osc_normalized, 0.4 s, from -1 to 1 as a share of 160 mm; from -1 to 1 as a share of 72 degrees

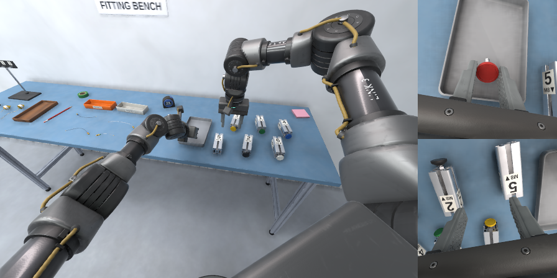R 586 -364 951, 5 -4 -100, 56 83 0, 60. L 693 -217 871, 50 -47 -73, -66 -75 3, 29. Camera 125 -36 1398, 65 -31 -69, -43 -90 0

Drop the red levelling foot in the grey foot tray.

[0.000, 0.000, 0.000, 0.000, 0.000, 0.000, -0.09, 0.003, 0.001, -0.047, 0.000, 0.000, 0.000, 0.59]
